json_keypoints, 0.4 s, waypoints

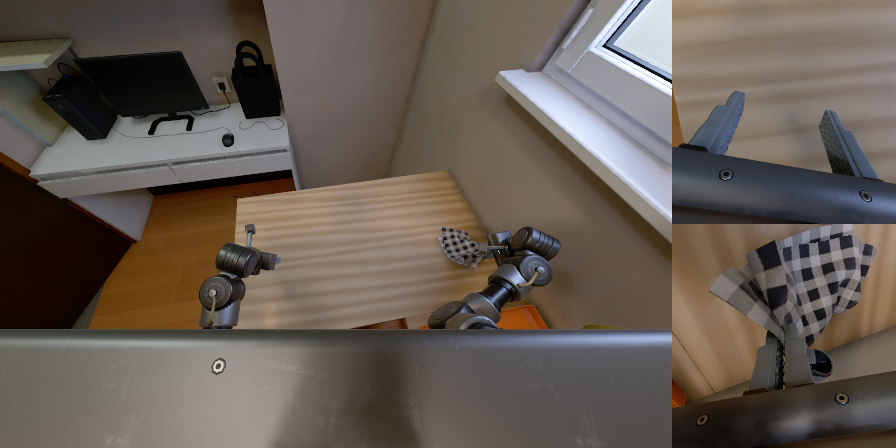R 439 -517 131, 29 -4 -96, 94 20 28, 4. L 419 234 146, 42 -3 -91, -17 -98 -5, 70. Base. Head 0 58. Camera 119 0 844, 53 0 -85, 0 -100 0
{"right": {"points": [404.0, -511.4, 245.6, 427.4, -519.1, 127.6, 449.9, -514.4, 134.2]}, "left": {"points": [369.3, 237.1, 254.8, 411.5, 189.3, 143.7, 427.3, 277.8, 148.0]}, "base": [0.0, 0.0, 0.000], "head": [0.000, 1.014]}

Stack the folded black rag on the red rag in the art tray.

{"right": {"points": [353.7, -521.5, 229.3, 370.2, -529.4, 110.0, 394.0, -524.6, 115.6]}, "left": {"points": [369.3, 237.0, 254.8, 411.6, 189.1, 143.7, 427.3, 277.7, 148.1]}}
